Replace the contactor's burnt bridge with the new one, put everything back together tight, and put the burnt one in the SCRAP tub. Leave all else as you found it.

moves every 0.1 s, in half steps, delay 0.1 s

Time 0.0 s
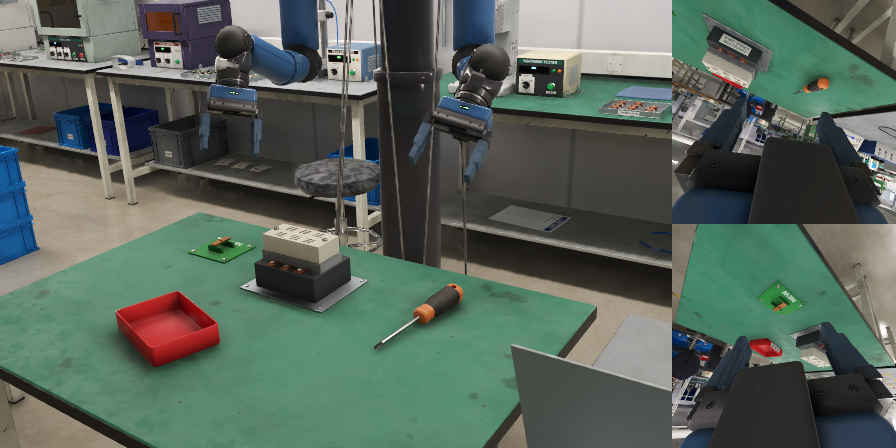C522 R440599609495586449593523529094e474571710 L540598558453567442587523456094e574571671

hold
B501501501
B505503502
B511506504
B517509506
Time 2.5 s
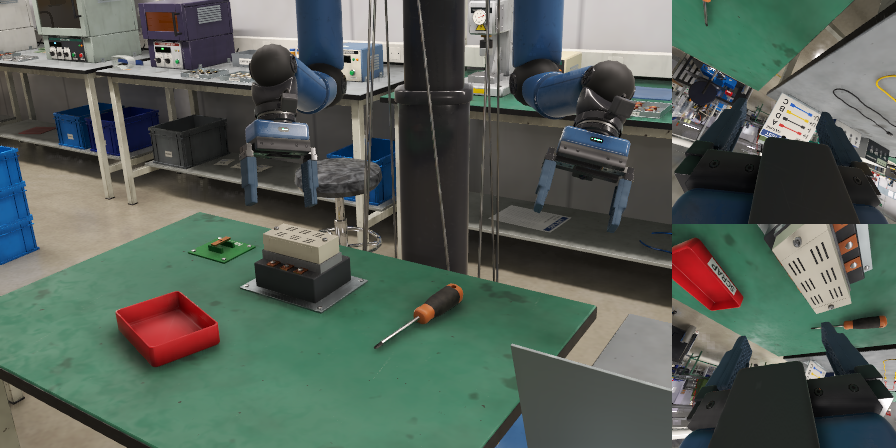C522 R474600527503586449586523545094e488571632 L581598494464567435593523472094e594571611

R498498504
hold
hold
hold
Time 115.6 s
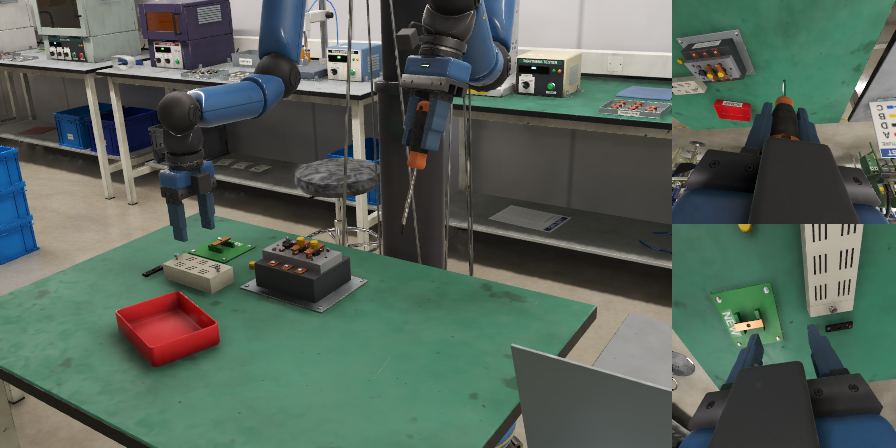C522 R430628576500600500442500419060e468569649 L528576517474593473560494420031e567560599

R535512527
R518510512
hold
hold
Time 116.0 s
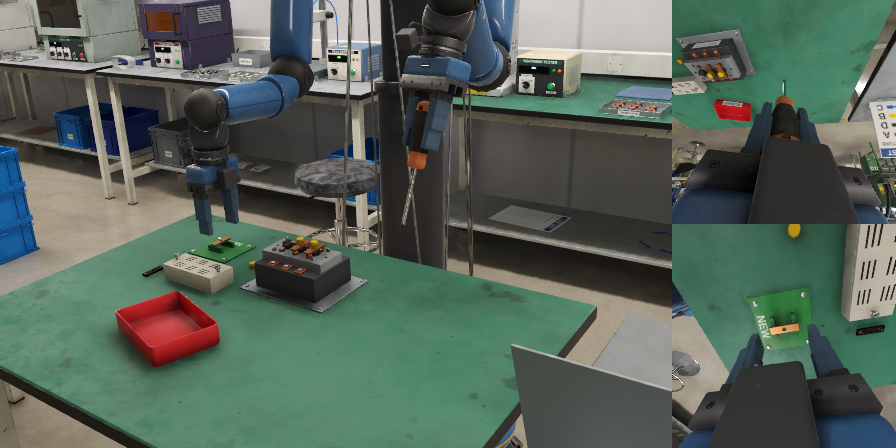C522 R437629581500600500442500419060e471570654 L528576517474593473560494420031e567560599

hold
R498516501
R496530501
R496532501499502503500
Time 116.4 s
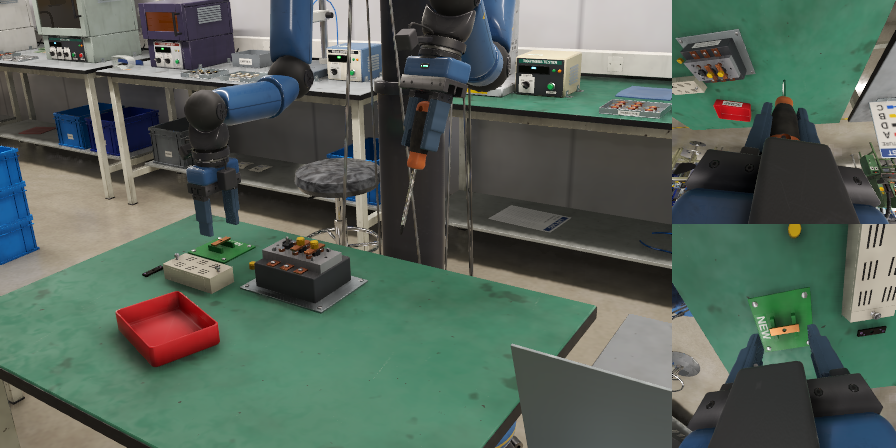C522 R437632581500600500442500419060e470570653 L528576517474593473560494420031e567560599

R498526501
R501518502500500500500
R500508500
R500502500
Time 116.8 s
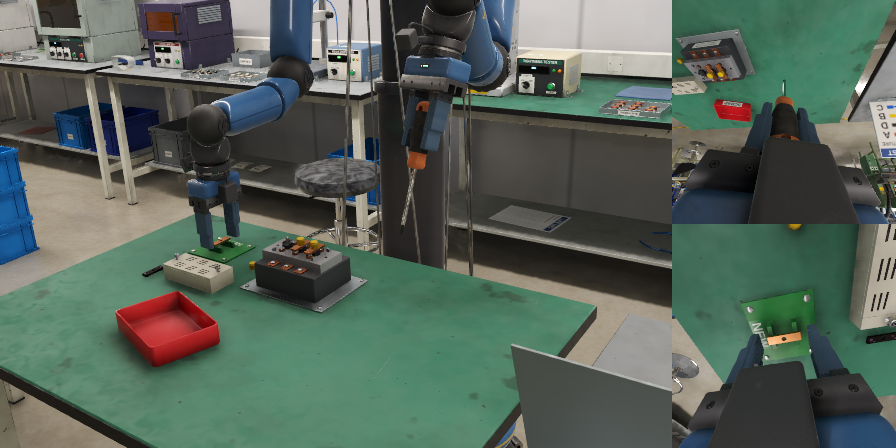C522 R436637581500600500441500419060e471570653 L528576517474593473560494420031e567560599

R500500500
R500500500500500500471
hold
hold
hold
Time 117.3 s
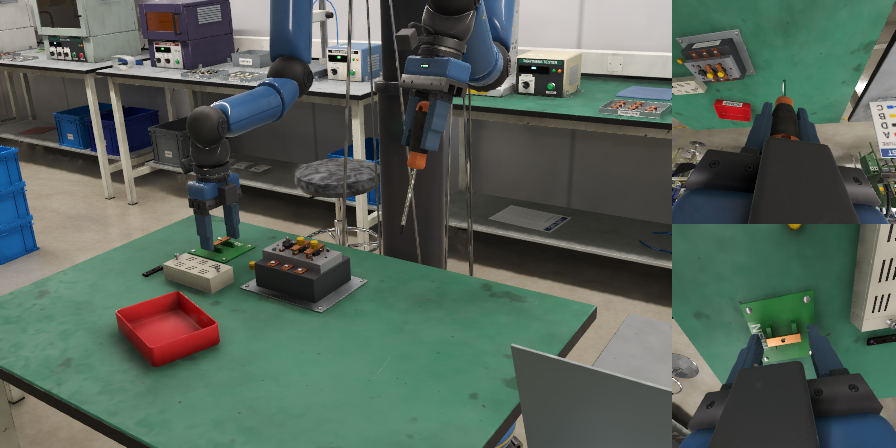C522 R436637581500600500441500419060e470570653 L528576517474593473560494420031e567560599

hold
hold
hold
hold
R507472493
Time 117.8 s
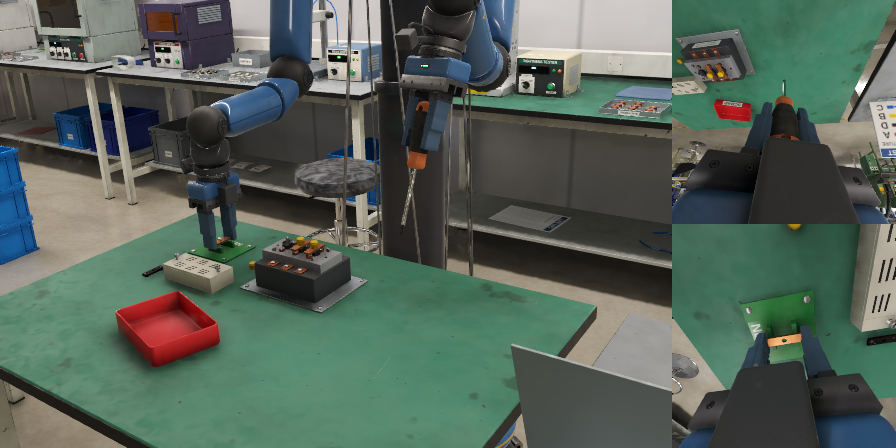C522 R436637581500600500441500419043e470570653 L528576517474593473560494420031e567560599

R520448480
R543450455
R564462437
R572468427
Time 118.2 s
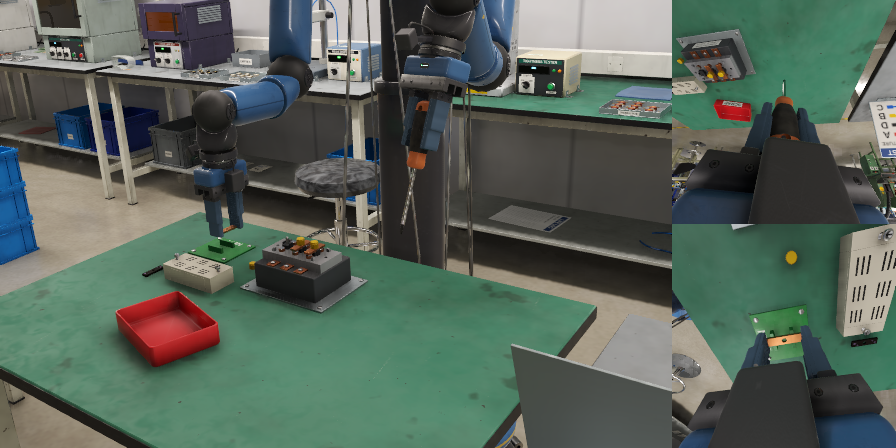C522 R445627572499600500441500419043e470569648 L528576518474593473560494420031e567560599

R572470424
R574470423
R573468426
R570470428
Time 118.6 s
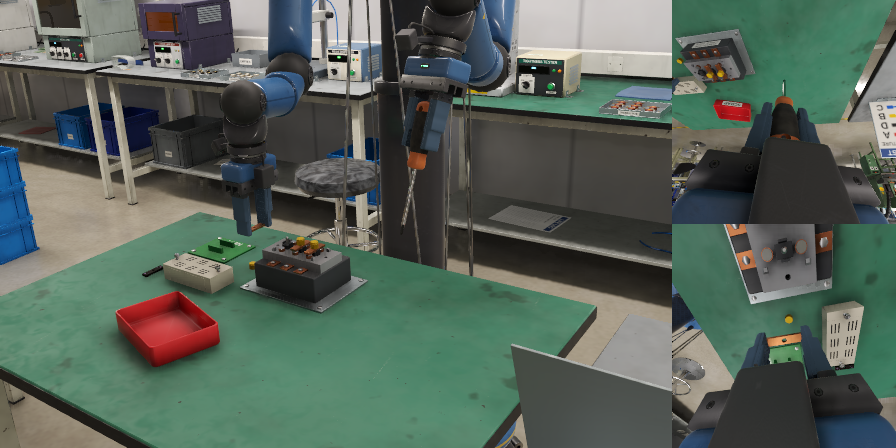C522 R459622557499600500441500419043e471567638 L528576517474593473560494420031e567560599

R565472431
R551482447
R536492464
R517498482
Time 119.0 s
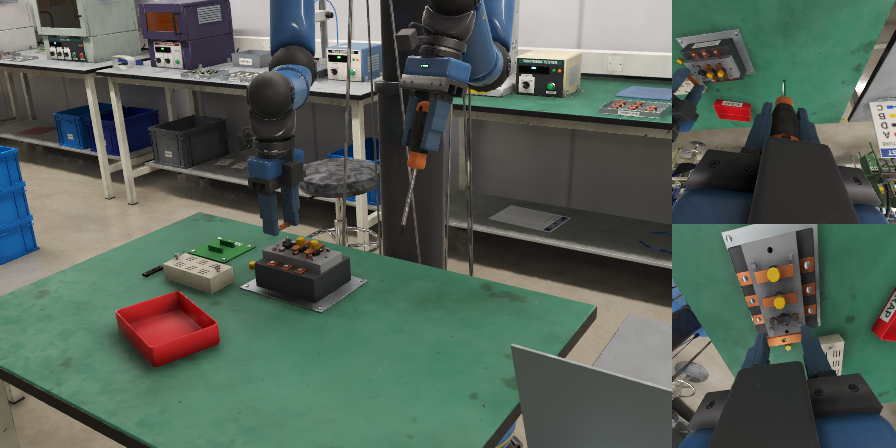C522 R472617544499600500441500419043e475562625 L528576517474593473560494420031e567560599

R504500495
hold
hold
hold
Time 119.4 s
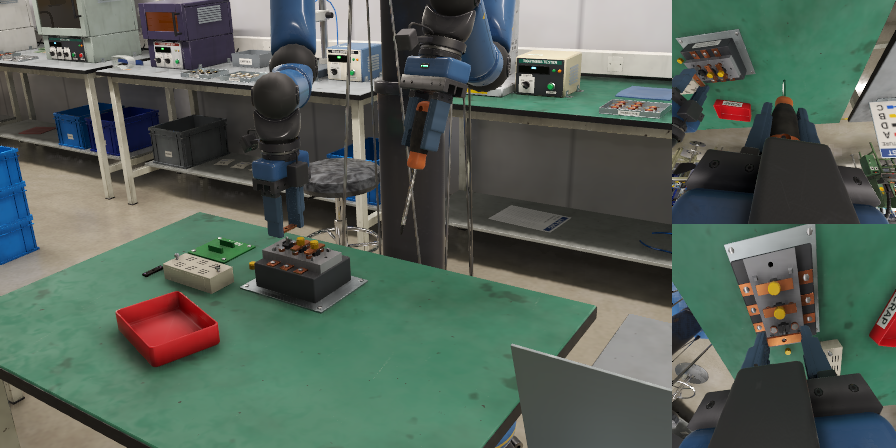C522 R473617543500600500441500419043e475561623 L528576517474593473560494420031e567560599

R500504500
R500508500
R498510501
R498510501
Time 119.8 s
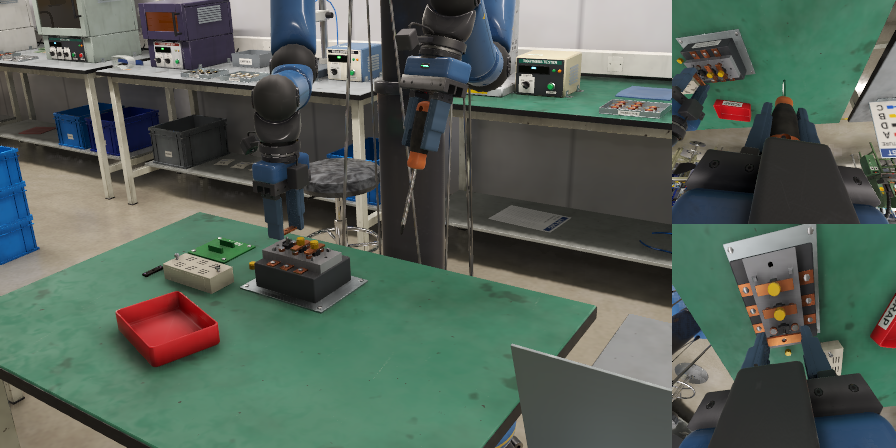C522 R473618542500600500441500419043e475561622 L528576517474593473560494420031e567560599

R501510502
R501510502
R501510502
R500512500
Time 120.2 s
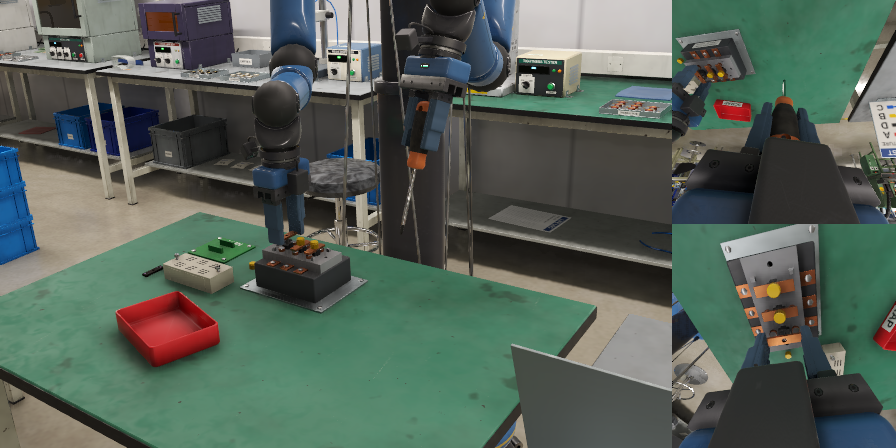C522 R473621543500600500441500419043e475561623 L528576517474593473560494420031e567560599

R500512500
R500510500
hold
hold
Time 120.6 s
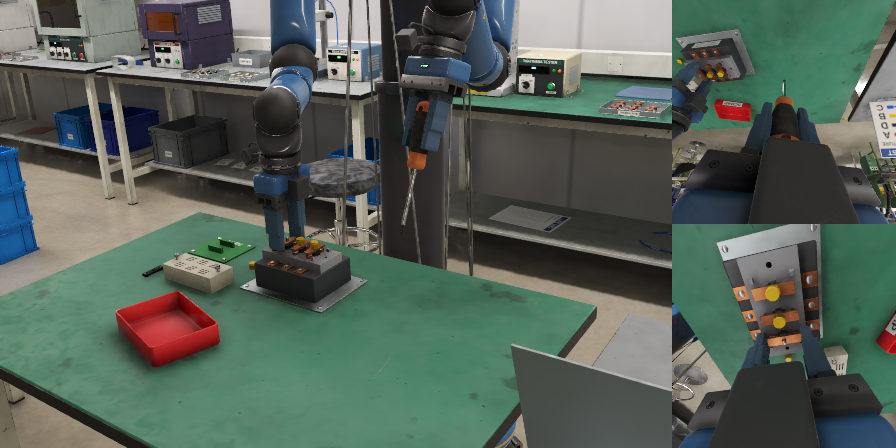C522 R473623543500600500441500419043e475560622 L528576517474593473560494420031e567560599

R501500502500500500512
hold
hold
hold
R498496501
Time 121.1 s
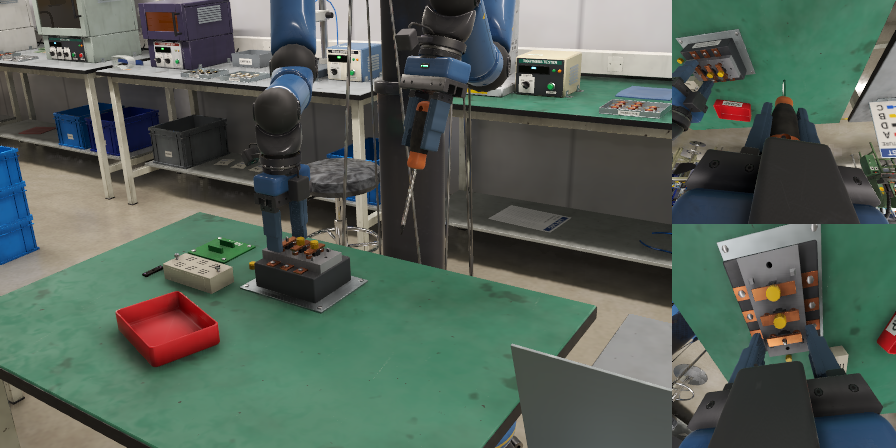C522 R473623543500600500441500419055e475561623 L528576517474593473560494420031e567560599

R498478501
R495460503500500500475
R475472521
R454502542
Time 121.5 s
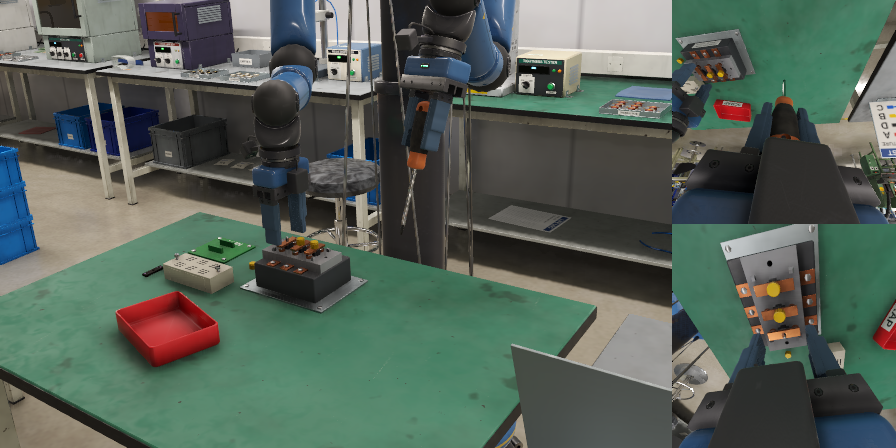C522 R473619543500600500441500419055e475561623 L528576517474593473560494420031e567560599

R441526553
R440536554
R446544550
R456548538500498500500
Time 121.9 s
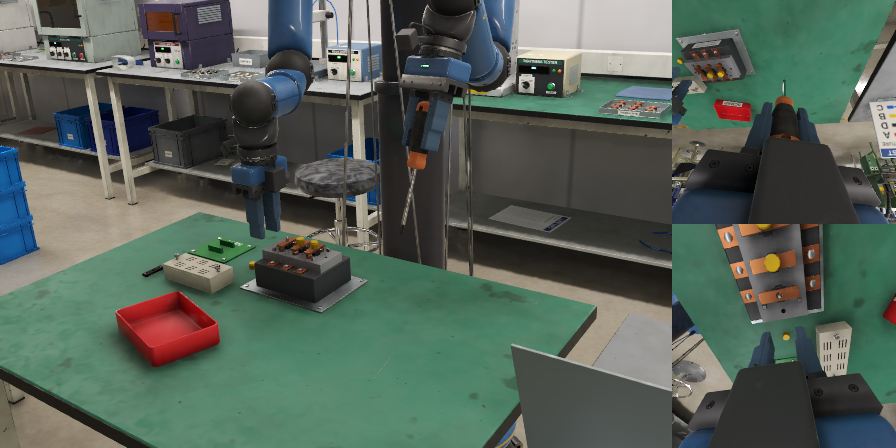C522 R460624554500600500441500419030e471566634 L528576517474593473560494420031e567560599

R473546525
R489538512500500500500
R496522505
hold
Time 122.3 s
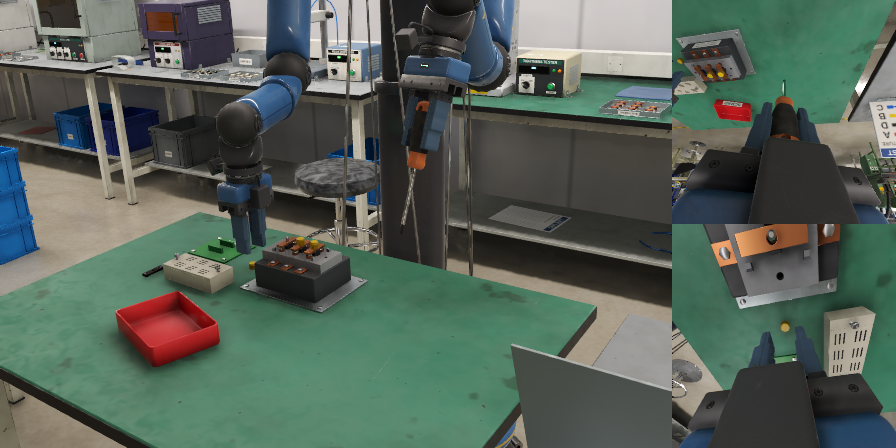C522 R455632559500600500442500419030e470566637 L528576517474593473560494420031e567560599

R500500500
hold
R500500500
R502512499
R501526497
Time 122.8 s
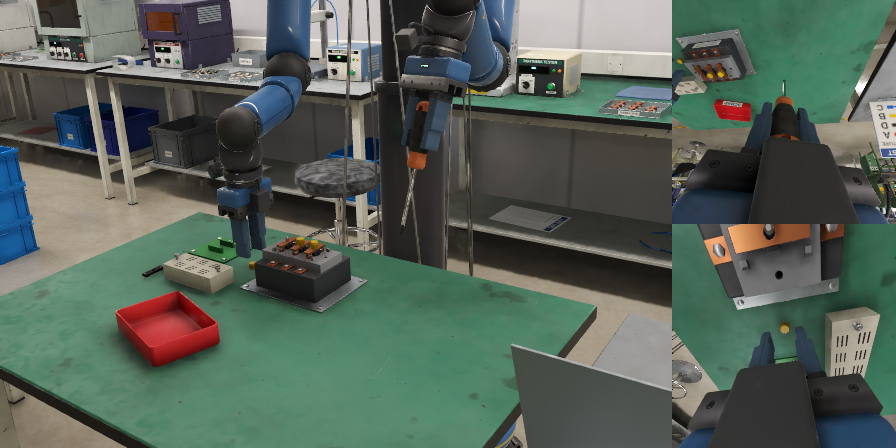C522 R454635559500600500442500419030e470566637 L528576517474593473560494420031e567560599

R501530497
R501524497
R502516499
R500508500
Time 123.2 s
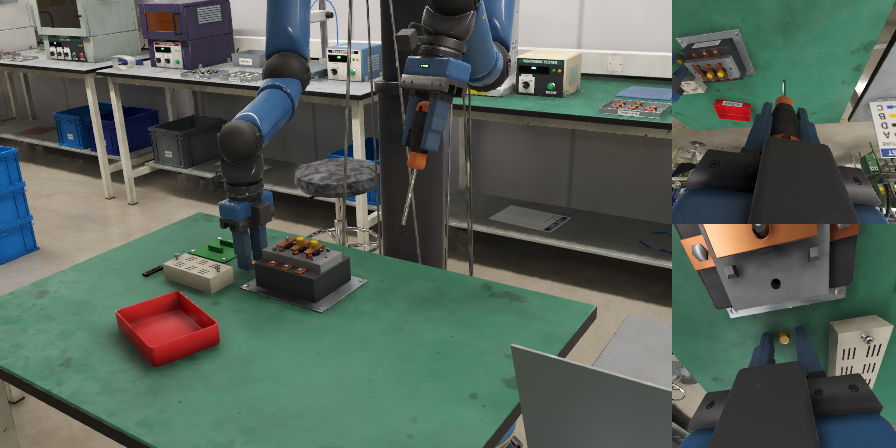C522 R455640558500600500442500419030e470566635 L528576517474593473560494420031e567560599

hold
hold
R501500502498500501470
hold
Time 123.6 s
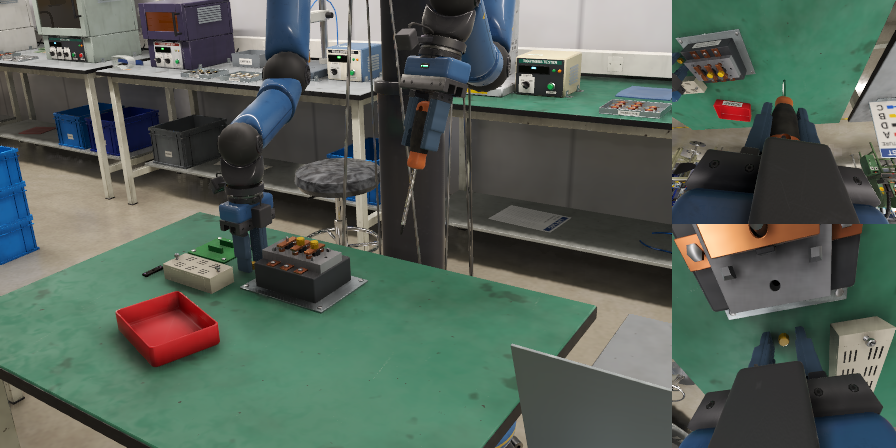C522 R455640558500600500442500419030e470566635 L528576517474593473560494420031e567560599

R500500500
hold
hold
hold
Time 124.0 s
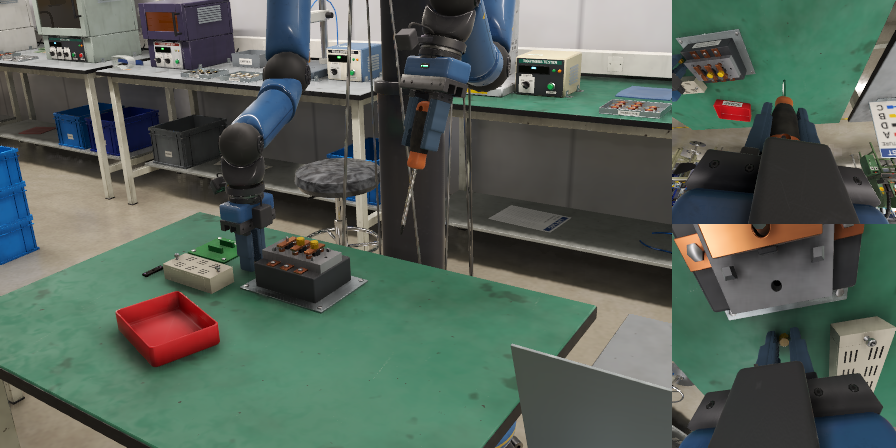C522 R455641558500600499442499419013e470566636 L528576517474593473560494420031e567560599

hold
hold
R502476499
R505450497
R516432487
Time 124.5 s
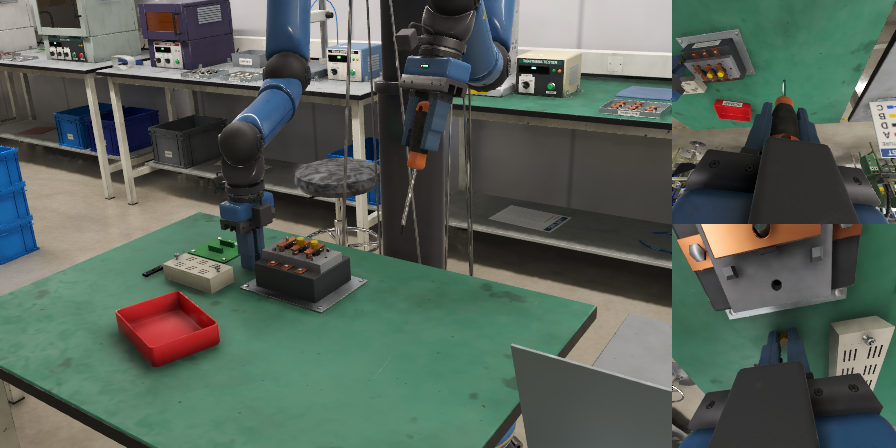C522 R455639558500600499442499419013e470566636 L528576517474593473560494420031e567560599

R528426477
R542432463502502499500
R554446455
R558454450
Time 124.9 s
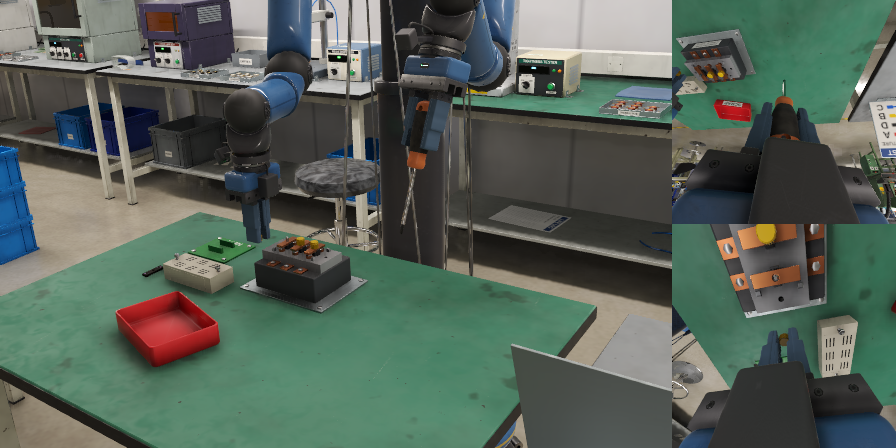C522 R462622552500600500441500419013e472564630 L528576518474593473560494420031e567560599

R553464453
R539482468
R526498481
R512504492
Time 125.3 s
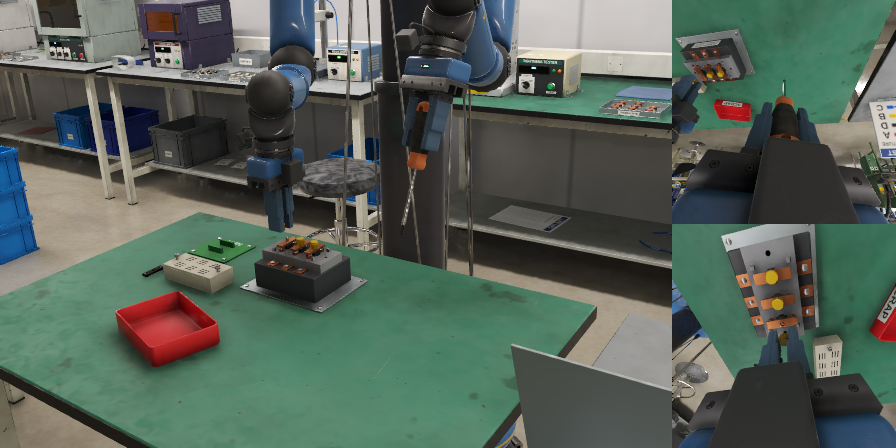C522 R472616543500600500441500419013e475561623 L528576517474593473560494420031e567560599

hold
hold
hold
R502504499500498500500
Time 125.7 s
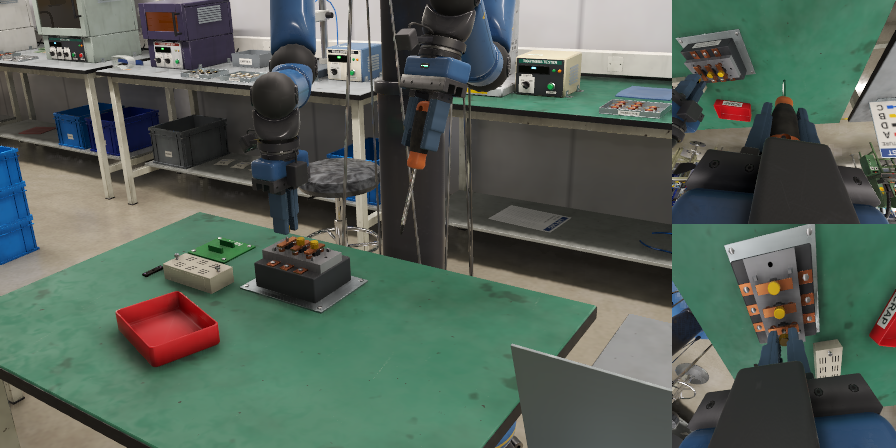C522 R473617543500600500441500419013e475561623 L528576517474593473560494420031e567560599

R502510499
R500512500
R500512500
R500514500
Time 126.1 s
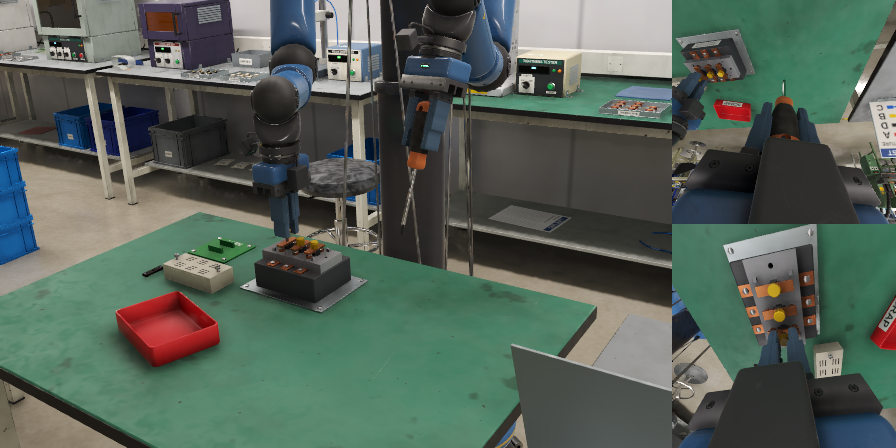C522 R473619542500600500442500419013e475560622 L528576517474593473560494420031e567560599

R500512500
R500512500
R500514500
R500516500
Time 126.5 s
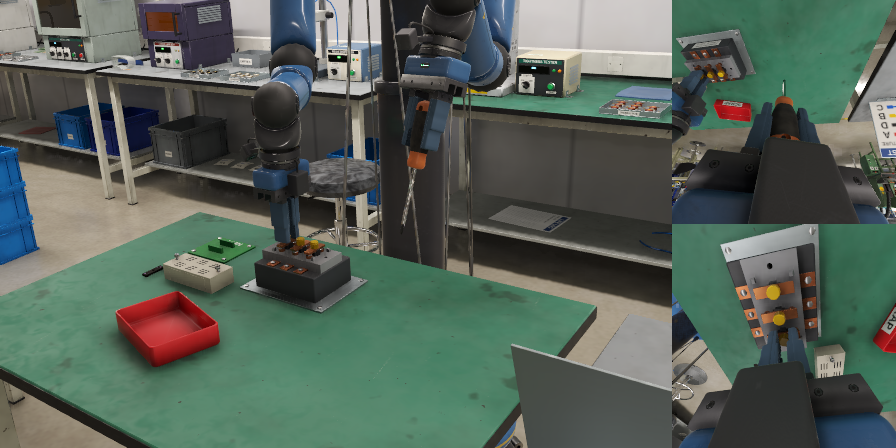C522 R473621542500600500442500419013e475560622 L528576518474593473560494420031e567560599

R498518501
hold
hold
hold
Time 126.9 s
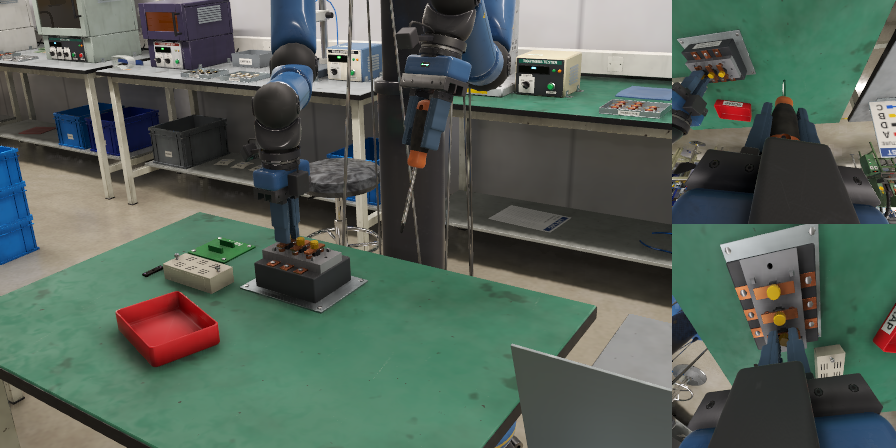C522 R473621542500600500442500419013e475560622 L528576518474593473560494420031e567560599

R500510500
R500504500
R500500500
R500496500
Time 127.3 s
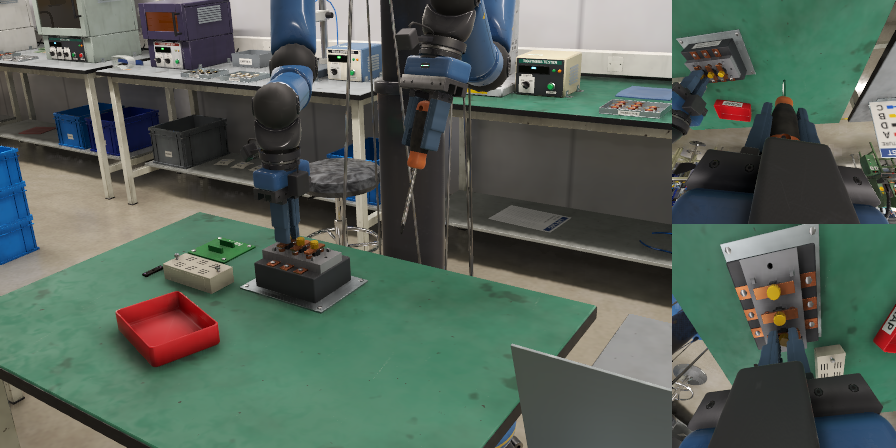C522 R473621542500600500442500419013e475561622 L528576517474593473560494420031e567560599

hold
hold
R500496500500500500512
hold
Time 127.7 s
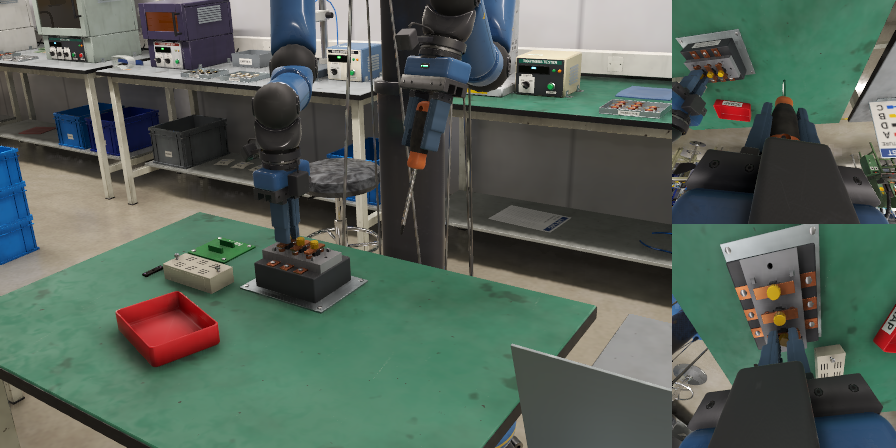C522 R473621542500600500442500419013e475561622 L528576517474593473560494420031e567560599

hold
hold
R498496501
R494474502
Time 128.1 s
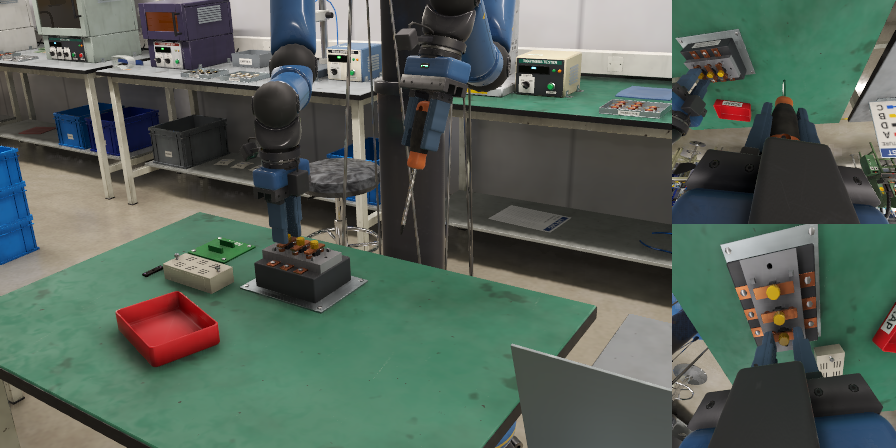C522 R473620542500600500442500419025e475560622 L528576517474593473560494420031e567560599

R483456504498500497540
R452474510492500488540
R422506515489500483537
R408524520487500480500
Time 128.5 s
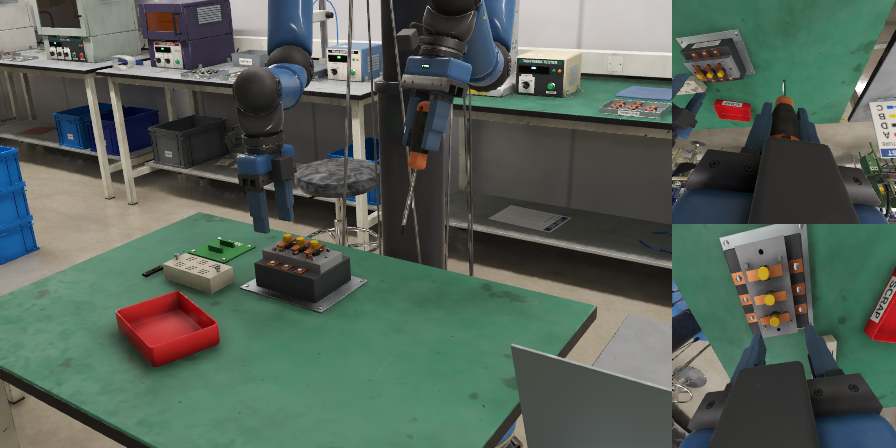C522 R463616544507600495442500419067e470562626 L528576517474593473560494420031e567560599

R405526519485500481500
R408528520485500481500
R408526517485500481500
R413524517488502482500
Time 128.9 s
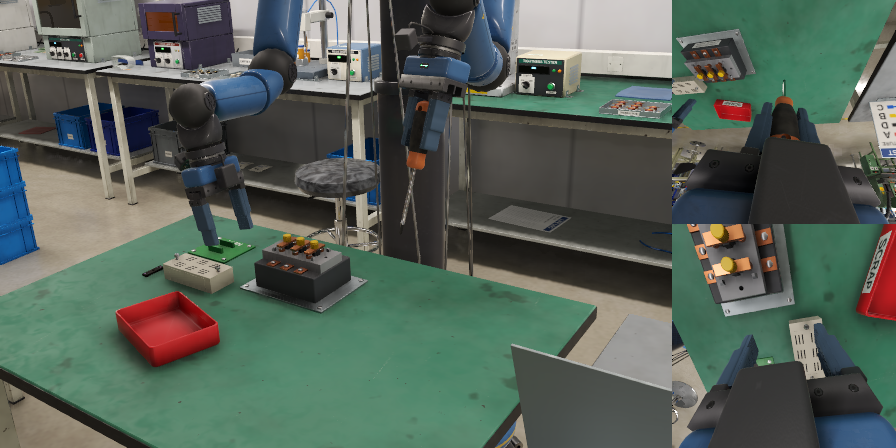C522 R445621548521597485442500419076e464563630 L528576517474593473560494420031e567560599

R417522516489502483500
R434518512490500488500
R453512509492500491500
R476506506
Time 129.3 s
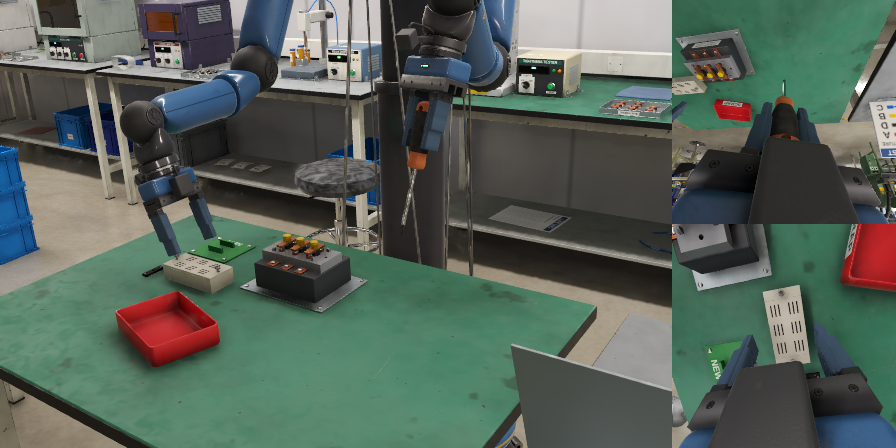C522 R428626551533592477442500419076e453561630 L528576517474593473560494420031e567560599

hold
hold
R502498499
R502502499
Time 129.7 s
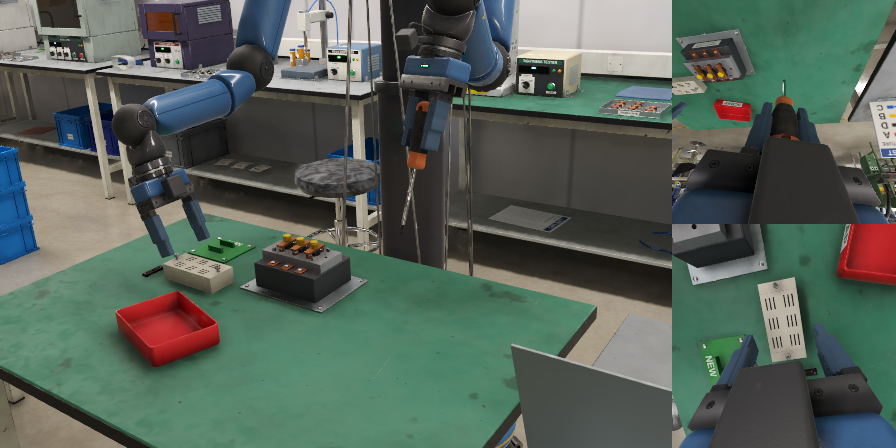C522 R427626551533591477441500419076e452561630 L528576517474593473560494420031e567560599

R508524495
R518546491
R518550488
R517542489
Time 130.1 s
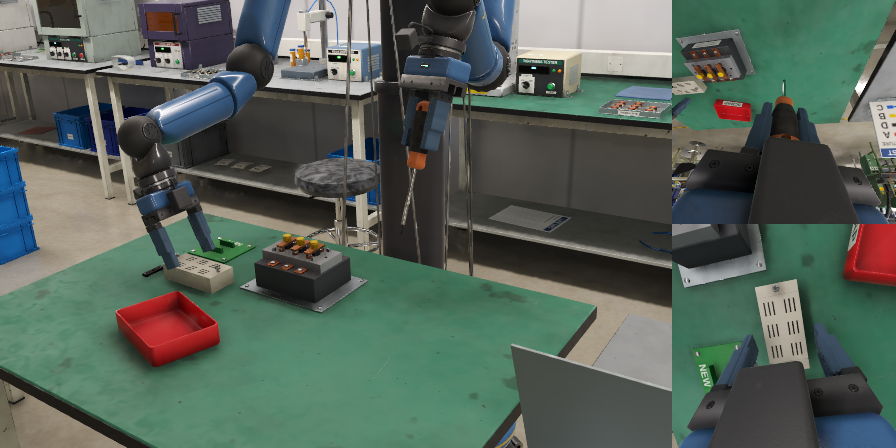C522 R429633549533591477442501419076e452560629 L528576517474593473560494420031e567560599

R510526493
R503510498
hold
R501500502
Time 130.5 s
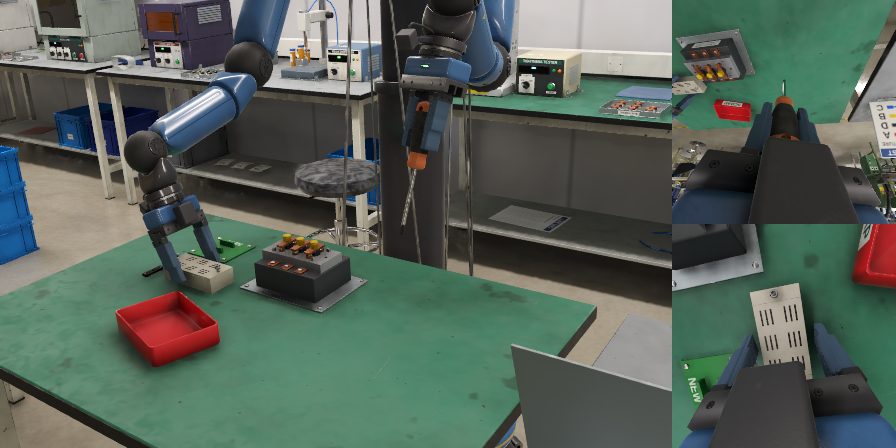C522 R431638548533591477441500419076e452559626 L528576517474593473560494420031e567560599

R501500502500500500468
hold
hold
hold
